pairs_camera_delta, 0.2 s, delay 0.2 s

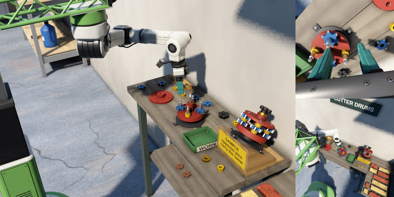R 156 -48 1688, 13 85 51, 4 -52 85, 53. Base. Camera 990, -7 -85 -52

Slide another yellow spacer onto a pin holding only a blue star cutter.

position x=+13 y=-6 z=+88 rotation rx=-0.3 ry=-4.6 rz=-0.4 grip=-13 | base forward=+0 left=+0 turn_left=+0.0
